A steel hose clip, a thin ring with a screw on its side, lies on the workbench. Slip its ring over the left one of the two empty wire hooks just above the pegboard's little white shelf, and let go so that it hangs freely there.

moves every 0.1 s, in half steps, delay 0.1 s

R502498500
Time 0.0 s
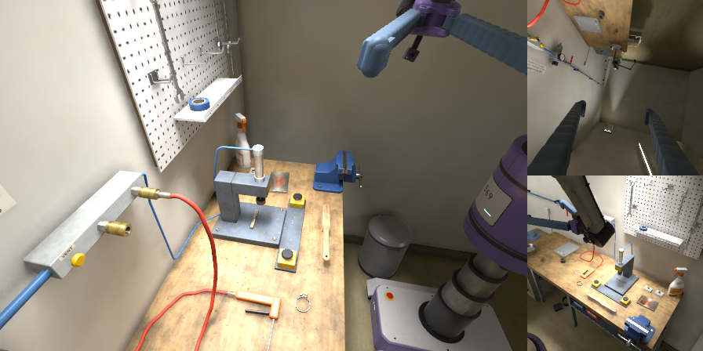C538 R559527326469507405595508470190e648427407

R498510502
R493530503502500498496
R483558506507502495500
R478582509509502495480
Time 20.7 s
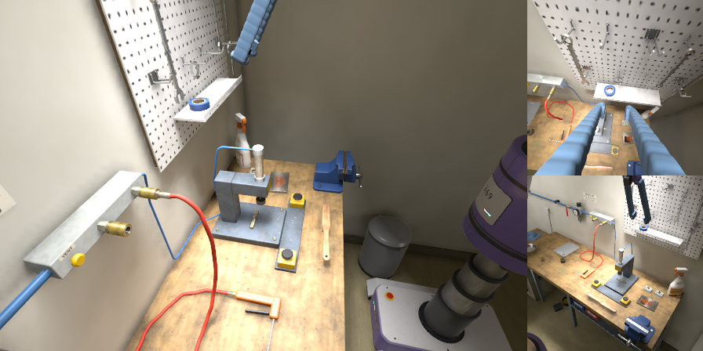C538 R486544437454588510522500598066e639431403

hold
hold
hold
hold
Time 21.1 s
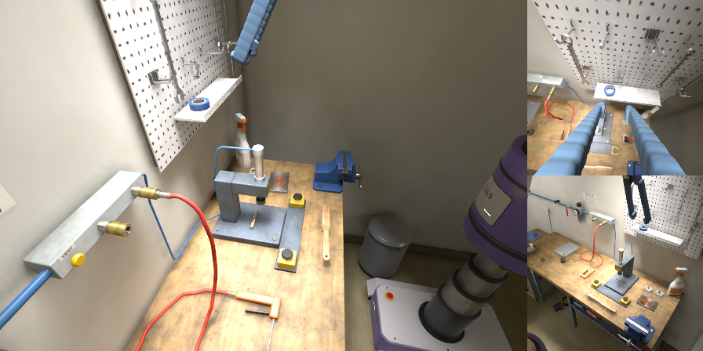C538 R486544437454588510522500598066e639431403

hold
hold
hold
hold
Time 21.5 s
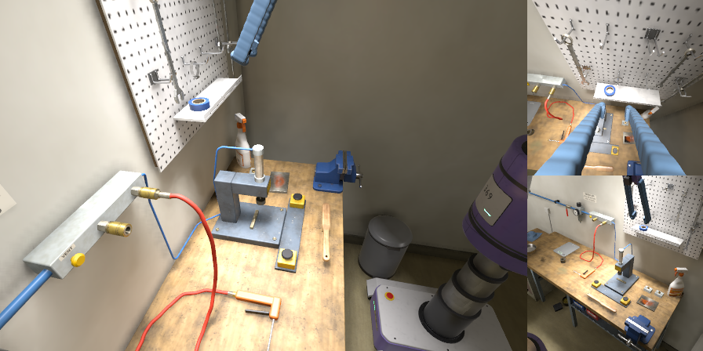C538 R486544437454588510522500598066e639431403

done
